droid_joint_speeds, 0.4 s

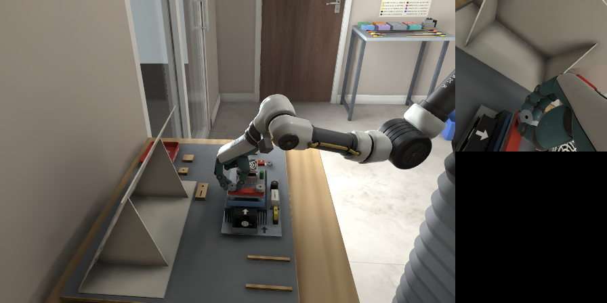R joints 27 3 82 -10 -74 21, 582 -292 952, 0 0 -100, 93 -37 0, 12, tips 17 32 124, 24 62 126, 5 57 123, -10 42 56, -22 42 51. Torso joints 453. Base. Camera 728 378 1466, -17 -84 -52, -98 21 -2

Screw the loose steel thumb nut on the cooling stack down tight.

[0.00, -0.02, -0.01, -0.02, 0.01, 0.00, 0.78, -0.016, -0.079, 0.026, 0.008, 0.057, 0.015, -0.001, 0.034, 0.009, 0.000, 0.000, 0.000, 0.000, 0.000, 0.000, 0.000, 0.000, 0.000, 0.000]
